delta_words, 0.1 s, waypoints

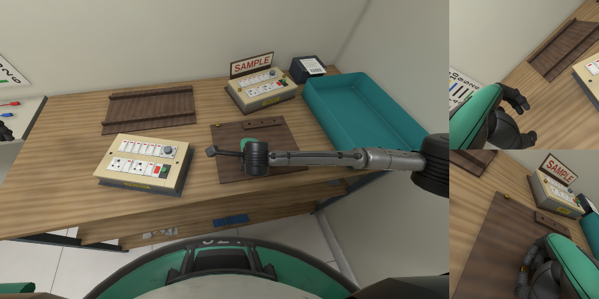R 66 517 291, -2 100 -2, 15 2 99, 4, tips 18 32 106, 18 58 108, 6 43 72, -10 40 64, -21 39 58. L -530 335 230, 1 100 1, 3 1 -100, 36, tips 15 -21 125, 24 -73 125, 7 -72 125, -10 -41 66, -22 -39 60. Base. Head -2 53. Camera 528, 0 84 55, 100 0 0

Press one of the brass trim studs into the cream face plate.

R up 1 near 1 close 2t500502499i501496498m500500497r500500497l501500498 L right 0 open 1t500501500i500499501m500499501r500500500l500500500 E500500
